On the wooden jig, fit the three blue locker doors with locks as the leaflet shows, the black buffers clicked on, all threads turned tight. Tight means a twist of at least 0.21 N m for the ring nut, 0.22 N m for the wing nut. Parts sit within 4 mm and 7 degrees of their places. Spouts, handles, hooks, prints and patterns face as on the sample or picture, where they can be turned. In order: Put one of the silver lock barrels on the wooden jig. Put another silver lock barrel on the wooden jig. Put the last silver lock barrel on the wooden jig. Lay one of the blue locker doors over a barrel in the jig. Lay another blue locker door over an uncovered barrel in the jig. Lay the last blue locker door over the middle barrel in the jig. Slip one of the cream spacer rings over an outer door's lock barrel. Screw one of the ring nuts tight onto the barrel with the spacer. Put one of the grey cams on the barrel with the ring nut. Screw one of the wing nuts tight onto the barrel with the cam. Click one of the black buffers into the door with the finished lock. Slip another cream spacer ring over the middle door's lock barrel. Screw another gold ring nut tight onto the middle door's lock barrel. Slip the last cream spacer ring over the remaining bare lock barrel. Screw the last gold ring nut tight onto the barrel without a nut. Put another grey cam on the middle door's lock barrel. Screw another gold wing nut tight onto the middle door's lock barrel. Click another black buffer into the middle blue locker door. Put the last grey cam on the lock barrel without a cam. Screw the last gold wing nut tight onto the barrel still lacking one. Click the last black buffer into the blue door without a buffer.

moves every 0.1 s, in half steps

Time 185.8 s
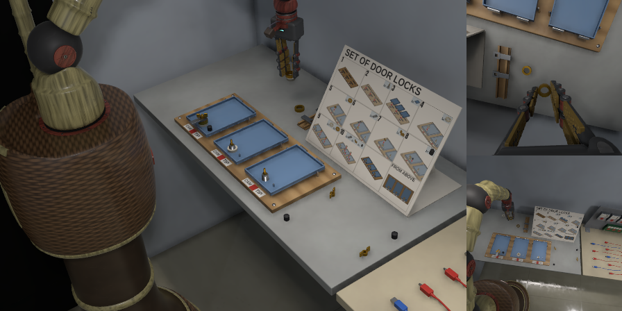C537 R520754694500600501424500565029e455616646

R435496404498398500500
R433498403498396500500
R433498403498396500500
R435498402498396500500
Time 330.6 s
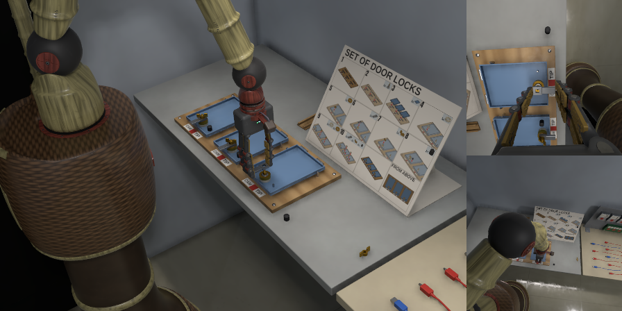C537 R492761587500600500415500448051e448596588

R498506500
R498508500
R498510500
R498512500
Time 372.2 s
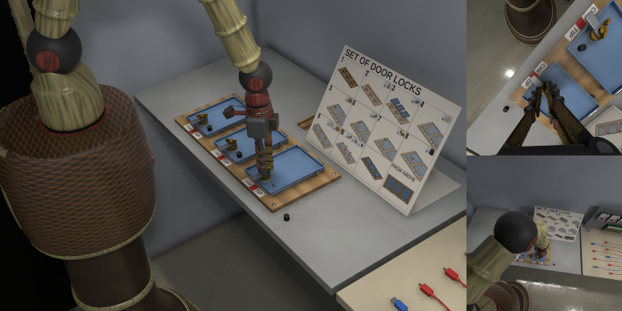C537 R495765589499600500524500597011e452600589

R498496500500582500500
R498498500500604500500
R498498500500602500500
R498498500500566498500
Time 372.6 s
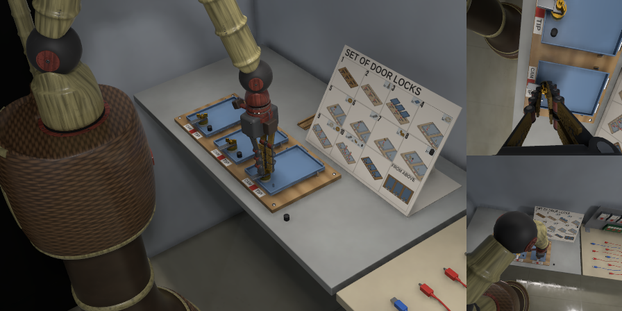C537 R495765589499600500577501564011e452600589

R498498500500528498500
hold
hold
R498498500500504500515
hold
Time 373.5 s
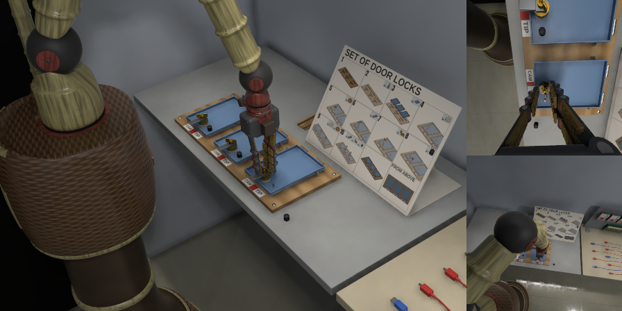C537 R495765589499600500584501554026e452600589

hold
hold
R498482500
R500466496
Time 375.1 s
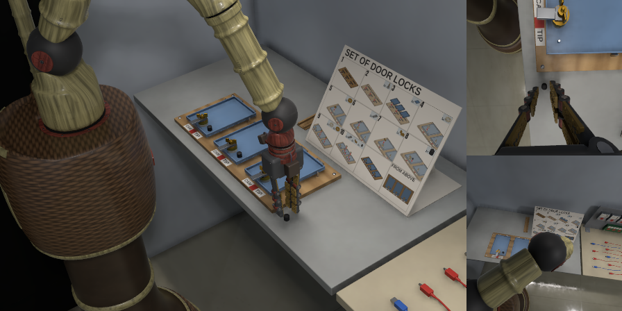C537 R507770554500600500584500554026e458609568

hold
hold
R498506502
R498516502
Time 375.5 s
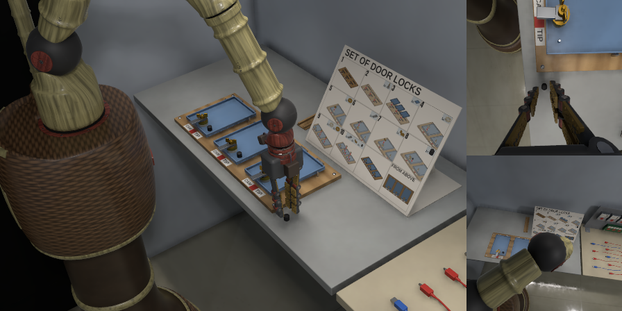C537 R507771554500600500584500554026e458609568

R496518502
R498512502500502500500
R498506500
R498504500
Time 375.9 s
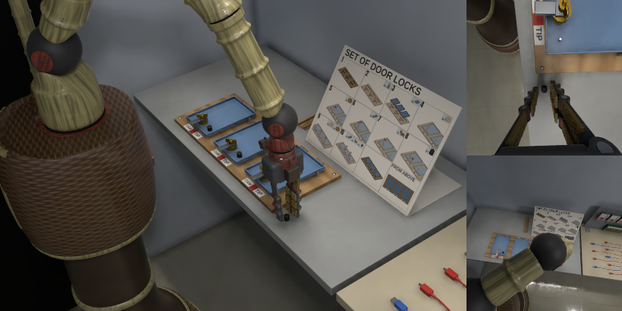C537 R507775554499600500585501553026e460612567

hold
hold
R498496502500500500474
hold
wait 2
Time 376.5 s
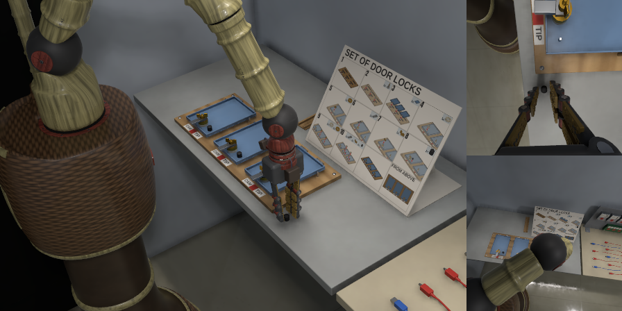C537 R507775554499600500585501553026e460613567

hold
hold
hold
hold
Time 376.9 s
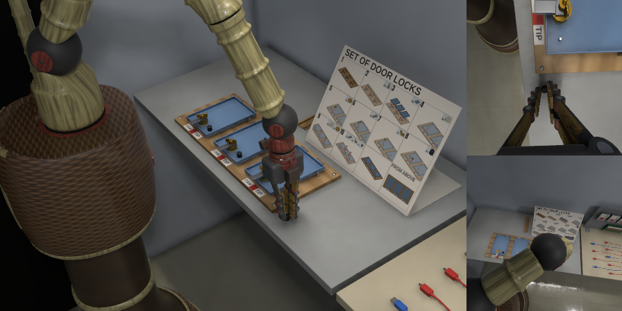C537 R507775554499600500585501553013e460613567

hold
hold
hold
hold
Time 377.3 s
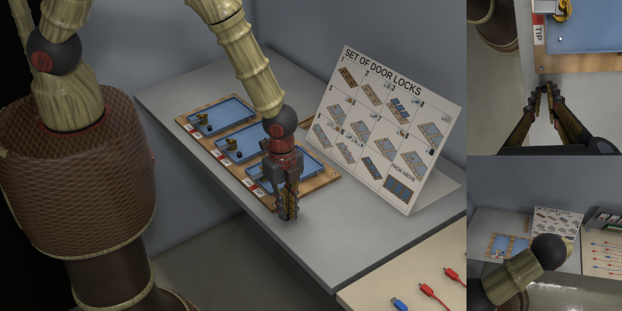C537 R507775554499600500585501553012e460613567

hold
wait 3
R496496502
hold
hold
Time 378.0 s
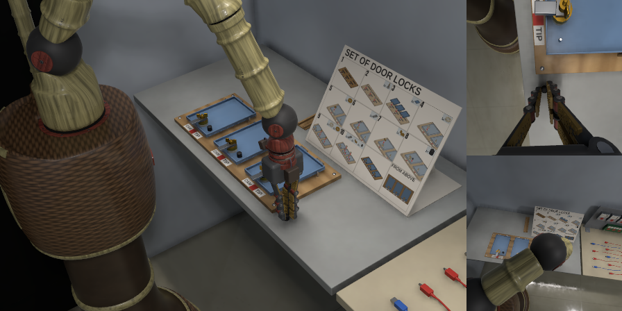C537 R507775554499600500585501553012e460613567

hold
R498482500
R496466500
R496436506
R493416517500502500500
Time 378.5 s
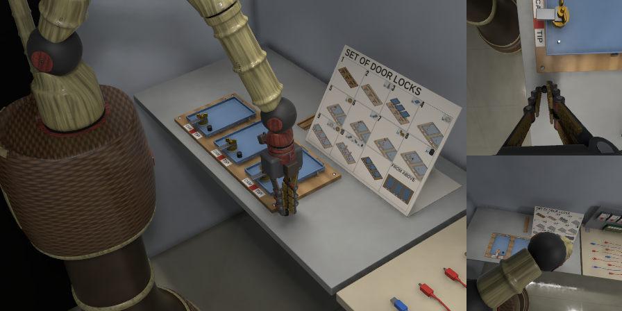C537 R507769555500600500585500553012e457608568

R489408541500508500500
R479420566500514502500
R474456590500516502500
R473494600502516500500
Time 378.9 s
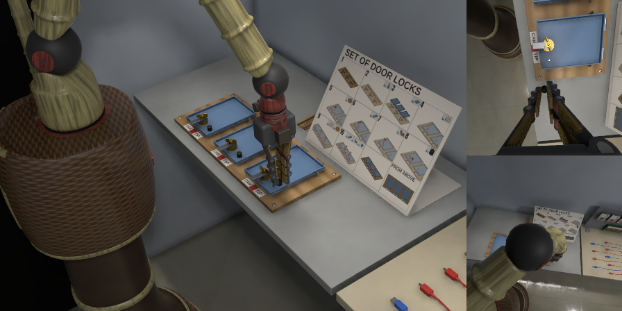C537 R504753567500600499589500546012e449595577

R476536586502514500500
R482558561502512500500
R488558533502508502500
R493540513502504500500
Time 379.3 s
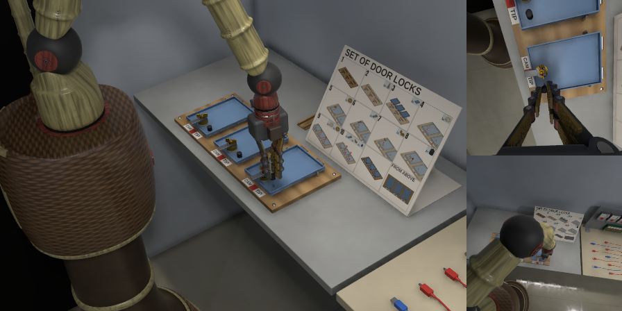C537 R500763580499600500592501539012e453600584

R496516502
hold
hold
R498498500
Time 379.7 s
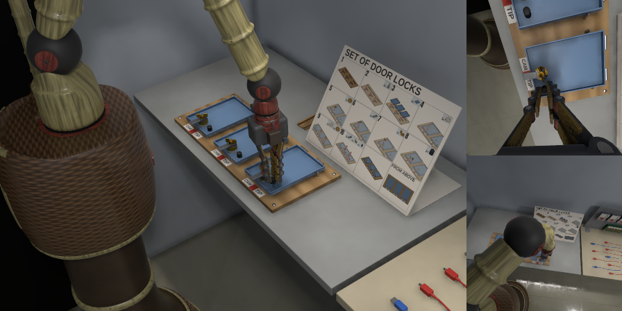C537 R500766581500600500593500538012e454602584

hold
hold
R498498500
R498498500
hold
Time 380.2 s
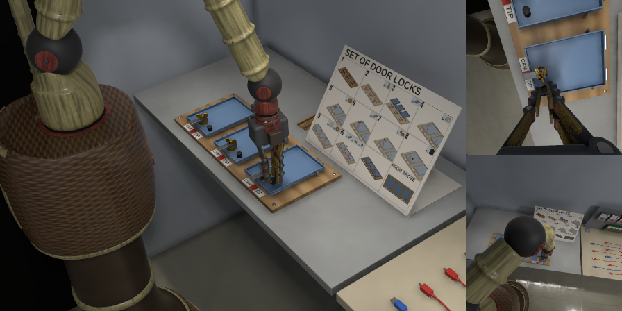C537 R500766580499600500592500538012e454602584

hold
R498500500
R498502500
R496502500
R498502500
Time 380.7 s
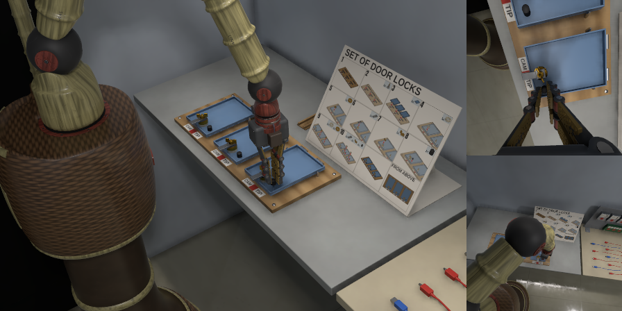C537 R500767580499600500592500538012e455603584

R498502500
R498504500
hold
hold
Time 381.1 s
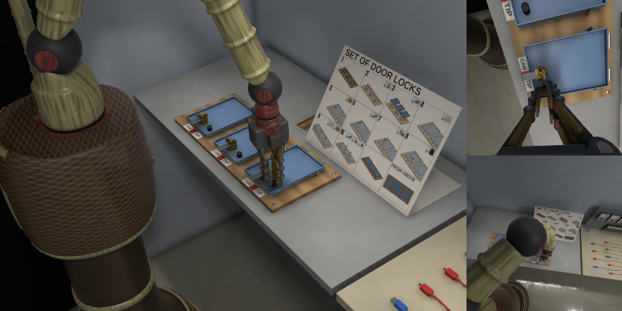C537 R500768580499600500592500538012e456604584

hold
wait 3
R496496502
hold
hold
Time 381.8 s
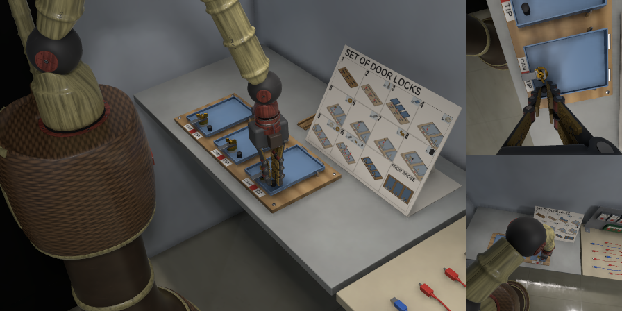C537 R500768580500600500592500538012e455604584

hold
R498498500
R498502500
R498504502
R498502502
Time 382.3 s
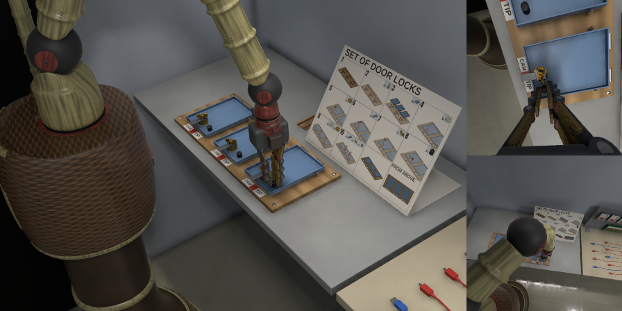C537 R500769580499600500592500538012e456604584

hold
R496498500
hold
hold
R498502502
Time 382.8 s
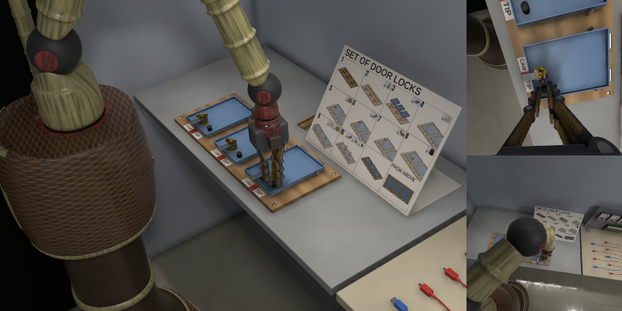C537 R500769580500600500593500538012e456604584

R498504502
R498508502
R498512502
hold
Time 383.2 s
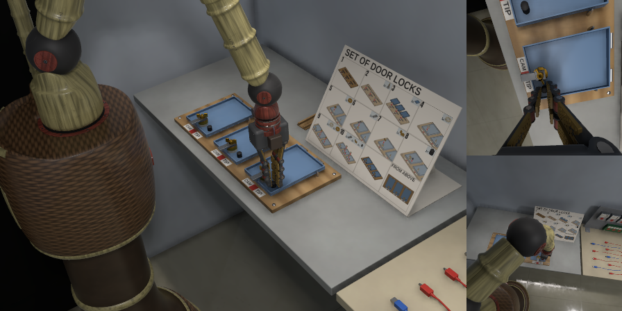C537 R500769580500600500592500538012e456605584

R496512502
hold
hold
R496516504
R496518504
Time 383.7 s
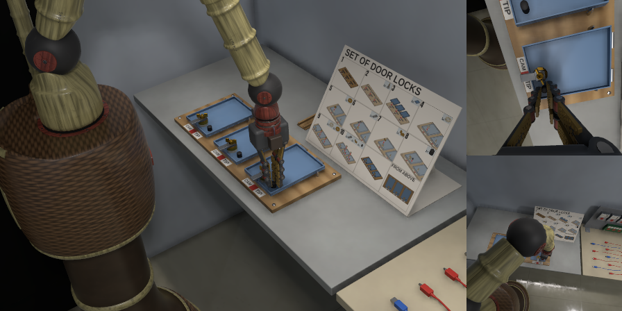C537 R500769580499600500593501538012e457605584

hold
hold
R496510502
R496502502
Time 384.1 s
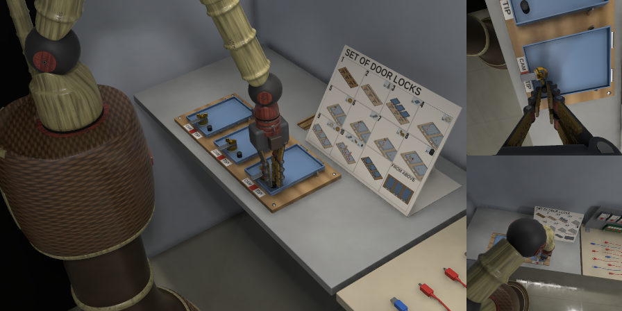C537 R500769580499600500592501538012e457605584

R496498502
R496496502
R496492500
R496490500
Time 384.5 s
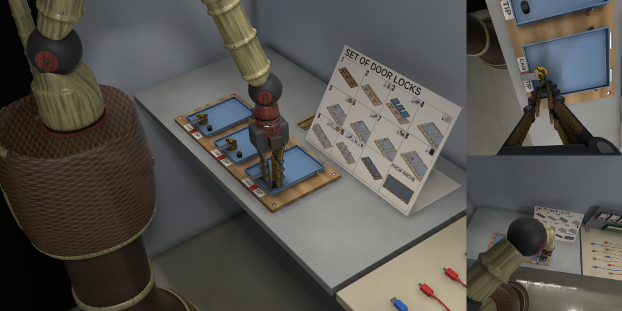C537 R500769580499600500592500538012e456605584

hold
hold
hold
R496496502
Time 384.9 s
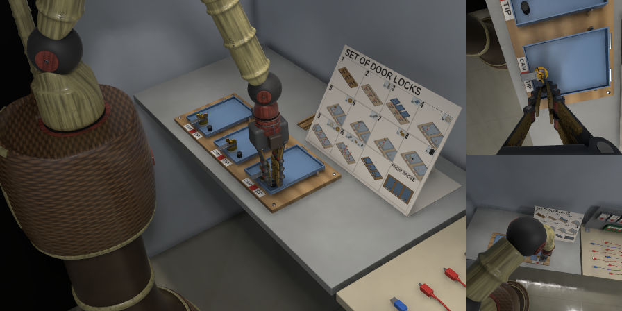C537 R500769580500600500592500538012e456604584

R496500502500500500510
hold
hold
hold
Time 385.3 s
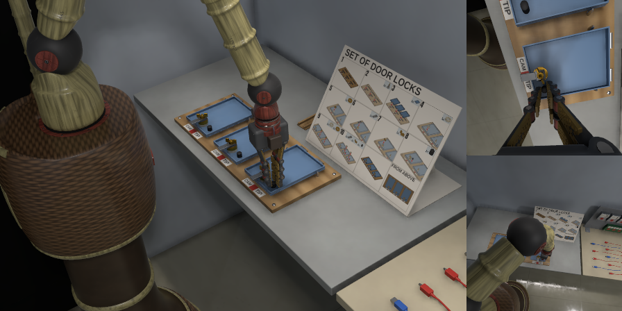C537 R500769580500600500593500538014e456604584

hold
hold
hold
R500498500
hold
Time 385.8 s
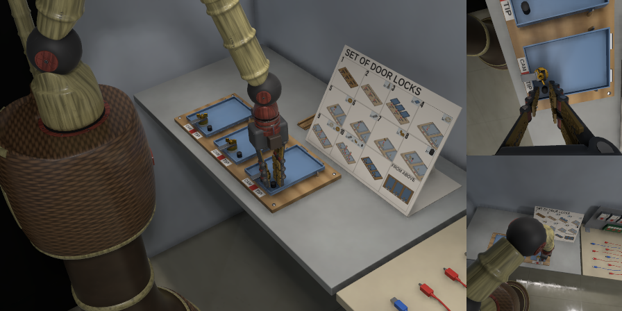C537 R500769581500600500592500538022e456605584

hold
hold
R498486500
R498472500
R498448500
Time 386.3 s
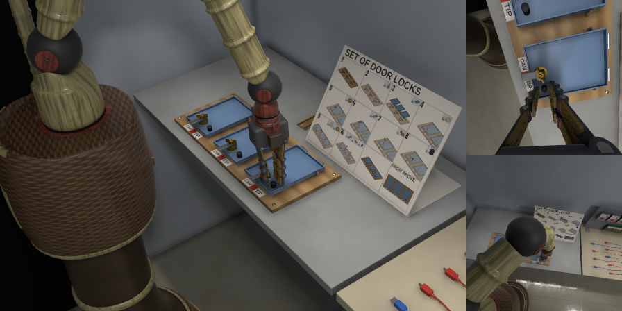C537 R500767580500600500592500538022e455603584

R496430500500500500538
R498410500
R496402500
R498404502
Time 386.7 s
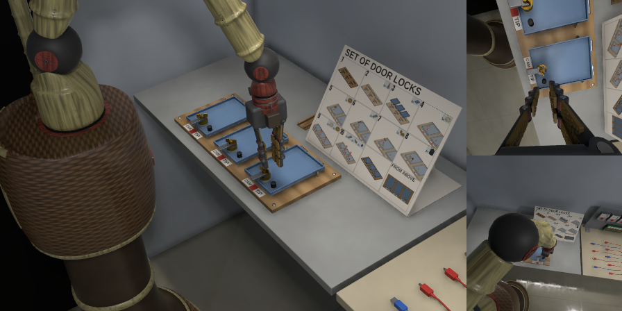C537 R500750580500600500592500538025e445591585

R498418502
R500440500
R498464500
R498482500
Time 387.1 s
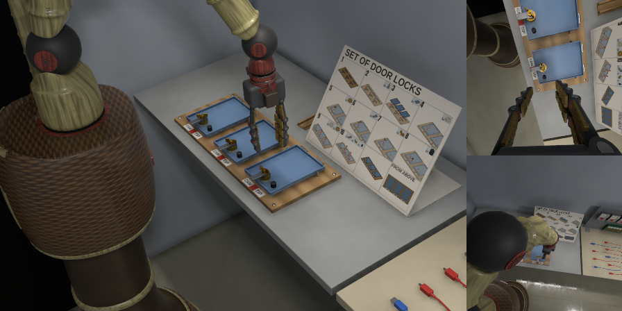C537 R500737580500600500592500538058e438584585

hold
hold
hold
hold
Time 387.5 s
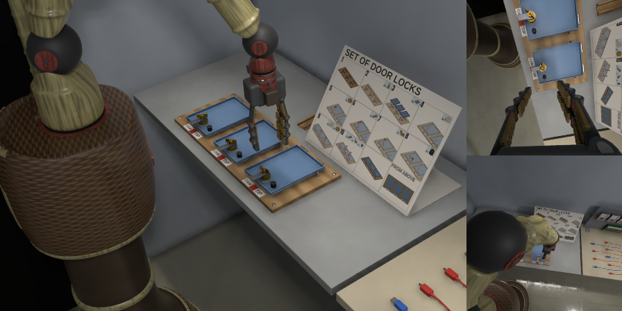C537 R500737580500600500592500538060e438583585

hold
hold
hold
hold
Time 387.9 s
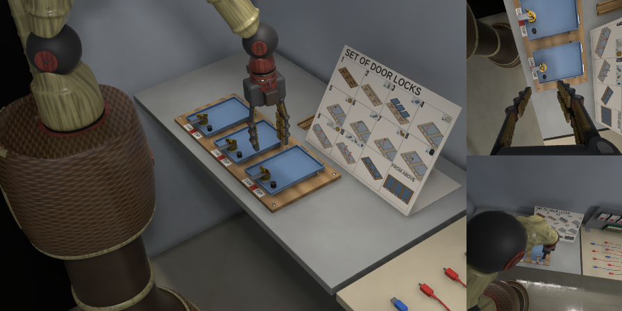C537 R500737580500600500592500538060e438583585

done
